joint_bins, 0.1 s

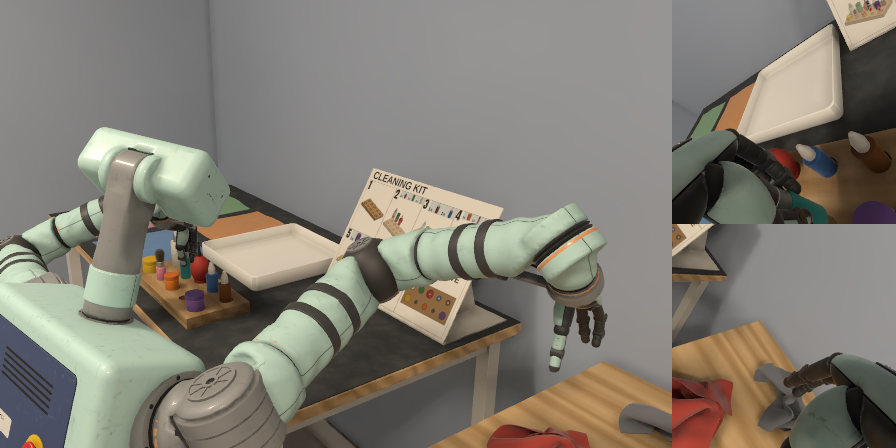R joints 125 13 84 102 -17 -139 -28, 527 -439 1033, 0 0 -100, 100 0 0, 81, tips 13 -10 103, 18 89 104, 3 90 105. L joints 32 86 13 119 104 -119 100, 509 424 926, 0 -1 -100, -87 -49 0, 13, tips 13 -25 104, 18 -49 105, 3 -53 105. Torso joints 108. Base. Camera -238 -751 1461, 68 66 -32, 70 -72 0

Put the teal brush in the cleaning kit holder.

126 127 129 129 129 129 127 255 128 128 128 128 128 128 128 128 128 123 117 128 127 116 128 124 2 128 128 128 128 128 128 128 128 128 130 128 128 128
